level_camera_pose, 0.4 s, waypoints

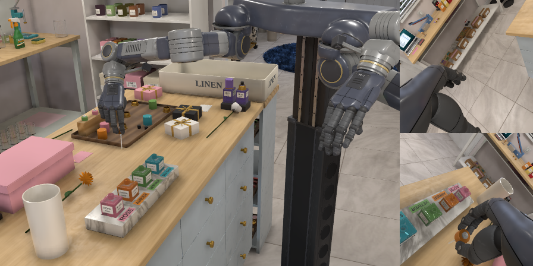R -266 541 1279, 0 100 -1, -1 -1 -100, 17, tips 16 30 124, 25 61 126, 6 61 125, -10 43 56, -22 42 51. L 278 387 831, 0 100 0, 77 0 64, 96, tips 15 12 123, 21 -106 124, 4 -106 125, -13 -107 122, -28 -104 102. Base. Camera 737, -1 40 91, 100 3 0
R434635570500600499499499400017t500500500i500500500m500500500r500500500l500500500 L570597458500600500577500564096t500500500i500500500m500500500r500500500l500500500 B500500500

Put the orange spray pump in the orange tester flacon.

R440636541500600498522498403002t503517495i498490497m500493498r501498501l501498502
